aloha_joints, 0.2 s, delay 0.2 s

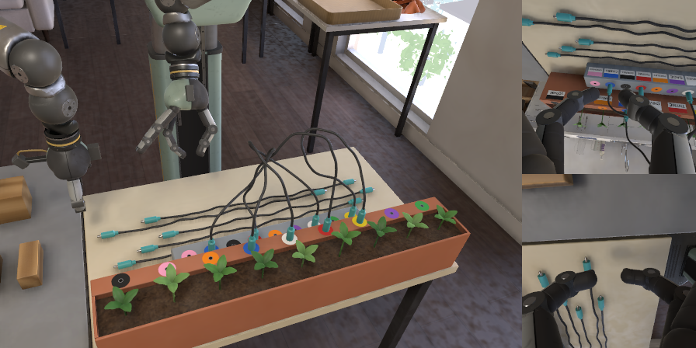R joints 83 66 -97 111 -79 -8 -46, 448 -364 85, 0 -1 -100, -100 0 0, 24, tips 0 -22 129, 23 103 129, 0 20 131, -23 102 129. L joints 108 -13 -111 107 -73 -22 118, 462 -126 175, 54 -9 -84, 6 100 -6, 21, tips 0 20 144, 23 -103 129, 0 -19 146, -23 -103 129. Torso joints 748. Base. Camera 1162 -278 711, -70 32 -64, 36 93 7
[1.882, -0.225, -1.933, 1.875, -1.276, -0.376, 2.063, 0.17, 0.000, 0.020, 0.144, 0.023, -0.103, 0.129, 0.000, -0.019, 0.146, -0.023, -0.103, 0.129, 1.442, 1.150, -1.691, 1.932, -1.373, -0.148, -0.799, 0.19, 0.000, -0.022, 0.129, 0.023, 0.103, 0.129, 0.000, 0.020, 0.131, -0.023, 0.102, 0.129, 0.748, 0.000, 0.000, 0.000]

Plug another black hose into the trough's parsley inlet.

[1.881, -0.225, -1.932, 1.876, -1.277, -0.376, 2.063, 0.25, 0.000, 0.029, 0.148, 0.023, -0.103, 0.128, 0.000, -0.027, 0.149, -0.023, -0.102, 0.129, 1.442, 1.151, -1.691, 1.934, -1.372, -0.148, -0.800, 0.19, 0.000, -0.022, 0.129, 0.023, 0.103, 0.128, 0.000, 0.021, 0.131, -0.023, 0.102, 0.129, 0.748, 0.000, 0.000, 0.000]
